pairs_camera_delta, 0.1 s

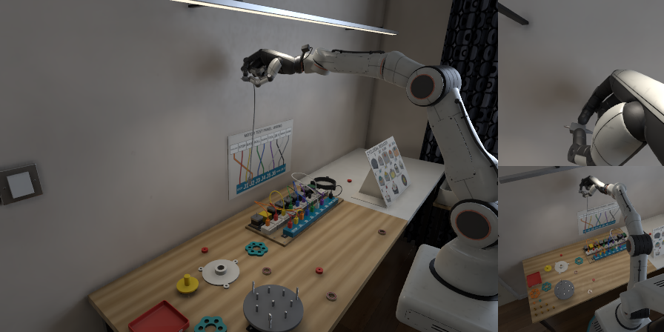R -12 -329 1141, -79 61 4, -55 -74 39, 2, tips 25 50 155, 26 81 157, 9 64 89, -15 61 79, -31 59 72. Base. Camera 717, 1 -94 -35

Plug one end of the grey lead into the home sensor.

position x=+0 y=+0 z=+0 grip=-2 thumb thumb_x=+0 thumb_y=+7 thumb_z=-3 index index_x=+1 index_y=-7 index_z=-3 middle middle_x=+0 middle_y=+0 middle_z=+0 ring ring_x=+0 ring_y=+0 ring_z=+0 little little_x=+1 little_y=+0 little_z=+0 | base forward=+0 left=+0 turn_left=+0.0
